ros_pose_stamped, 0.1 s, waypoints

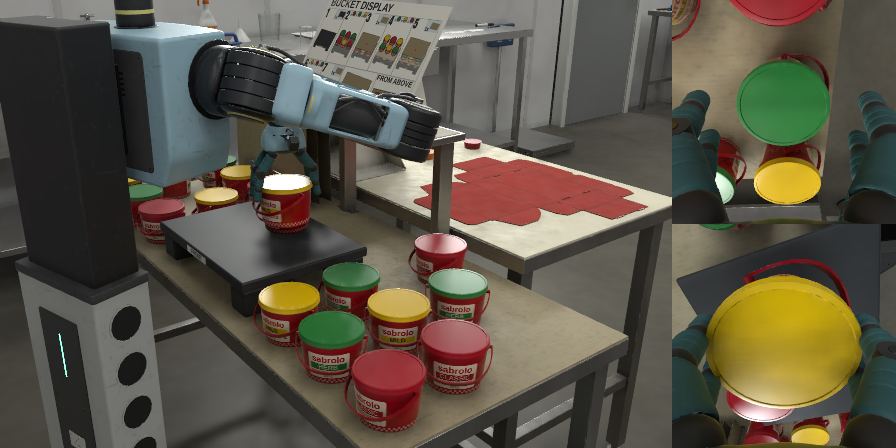R 318 -71 218, 0 -1 -100, -83 55 0, 106, tips 19 -60 132, 19 61 132, -19 62 132, -19 -61 132. L 381 473 137, 0 0 -100, -93 36 0, 112, tips 19 66 131, 19 -66 131, -19 -66 132, -19 66 131. Base. Camera -692 -965 675, 74 56 -37, 60 -80 -1
right_pose: {position: {x: 0.3182, y: -0.0705, z: 0.2180}, orientation: {x: 0.473, y: -0.881, z: 0.004, w: 0.003}}
right_gripper: {position: 0.1055}
right_thumb: {thumb_x: 0.0195, thumb_y: -0.0603, thumb_z: 0.1321}
right_index: {index_x: 0.0186, index_y: 0.0615, index_z: 0.1323}
right_middle: {middle_x: -0.0186, middle_y: 0.0616, middle_z: 0.1321}
right_ring: {ring_x: -0.0186, ring_y: -0.0613, ring_z: 0.1321}
left_pose: {position: {x: 0.3813, y: 0.4727, z: 0.1375}, orientation: {x: 0.568, y: -0.823, z: 0.000, w: 0.001}}
left_gripper: {position: 0.1117}
left_thumb: {thumb_x: 0.0190, thumb_y: 0.0659, thumb_z: 0.1312}
left_index: {index_x: 0.0186, index_y: -0.0657, index_z: 0.1311}
left_middle: {middle_x: -0.0186, middle_y: -0.0657, middle_z: 0.1315}
left_ring: {ring_x: -0.0186, ring_y: 0.0664, ring_z: 0.1313}
base: {forward: 0.0000, left: 0.0000, turn_left: 0.000}

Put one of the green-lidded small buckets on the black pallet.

right_pose: {position: {x: 0.2973, y: 0.0224, z: 0.2172}, orientation: {x: 0.443, y: -0.896, z: 0.001, w: 0.004}}
right_gripper: {position: 0.0912}
right_thumb: {thumb_x: 0.0188, thumb_y: -0.0202, thumb_z: 0.1346}
right_index: {index_x: 0.0206, index_y: -0.0025, index_z: 0.1273}
right_middle: {middle_x: -0.0166, middle_y: -0.0024, middle_z: 0.1271}
right_ring: {ring_x: -0.0166, ring_y: 0.0021, ring_z: 0.1272}
left_pose: {position: {x: 0.3813, y: 0.4719, z: 0.1377}, orientation: {x: 0.568, y: -0.823, z: 0.001, w: 0.001}}
left_gripper: {position: 0.1113}
left_thumb: {thumb_x: 0.0190, thumb_y: 0.0650, thumb_z: 0.1311}
left_index: {index_x: 0.0186, index_y: -0.0647, index_z: 0.1314}
left_middle: {middle_x: -0.0186, middle_y: -0.0655, middle_z: 0.1315}
left_ring: {ring_x: -0.0186, ring_y: 0.0649, ring_z: 0.1316}
base: {forward: 0.0000, left: -0.0003, turn_left: 0.000}
